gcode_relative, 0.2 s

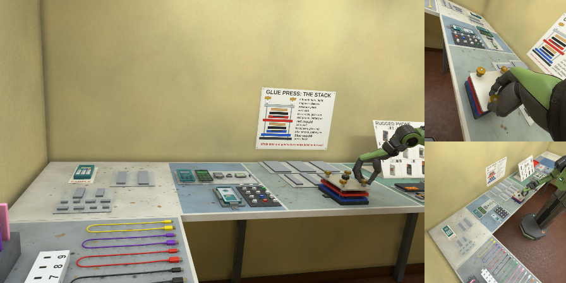R 296 -252 89, 4 7 -100, 95 -30 1, 16, tips 18 30 124, 26 58 125, 4 63 125, -12 57 122. Base. Camera 533 1052 478, 28 -93 -23, -95 -30 7

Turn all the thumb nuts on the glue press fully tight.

G91 G1 X1.8 Y-1.3 Z-0.3 A0.0 B0.0 C0.0 S0.5
